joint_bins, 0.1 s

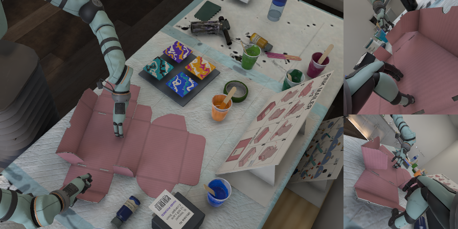R joints 86 69 -124 85 11 38 43, 493 -281 57, 9 22 -97, 36 90 23, 31, tips 12 9 91, 13 69 91, 5 36 62. L joints 57 27 -60 75 87 -57 -10, 509 -3 15, 0 0 -100, -30 95 0, 48, tips 12 -8 105, 17 -69 105, 3 -68 105. Torso joints 247. Base. Camera 818 -623 1089, -11 56 -82, 96 26 5

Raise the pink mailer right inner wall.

135 129 127 138 130 119 135 91 128 128 128 128 128 128 128 128 128 128 128 128 128 128 128 128 154 128 128 128 128 128 128 128 128 128 128 128 128 128
